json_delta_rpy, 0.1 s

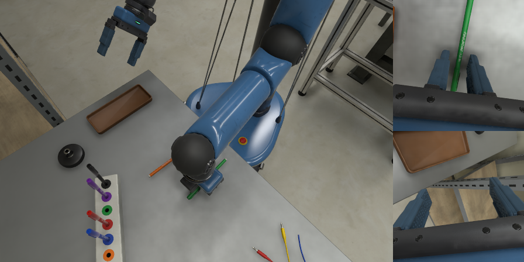R 506 -69 108, 72 25 -64, 67 -4 74, 94. L 501 350 15, -17 -4 -98, -20 98 0, 30. Camera 644 517 651, -29 -40 -87, -82 58 0

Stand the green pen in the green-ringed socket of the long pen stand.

{"left": {"position": {"x": 0.2, "y": -0.1, "z": -0.5}, "grip": 0.00}}
